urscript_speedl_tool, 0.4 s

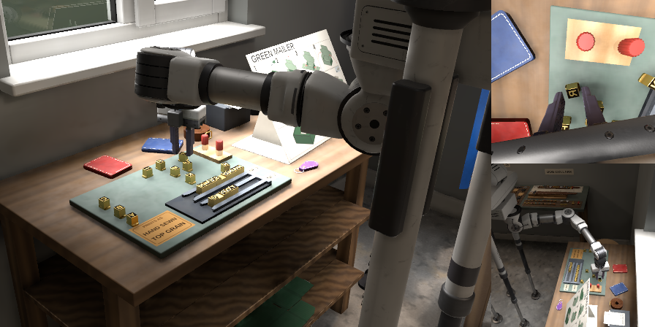R -142 567 1239, 0 100 0, 93 0 -36, 28. Base. Camera 618, 1 44 90, 100 -3 0

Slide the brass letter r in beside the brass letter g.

speedl(in_tool([-0.001, -0.001, 0.018, 0.00, 0.00, 0.01]), a=5)
rq_move(190)
set_base([0.000, 0.000, 0.000])
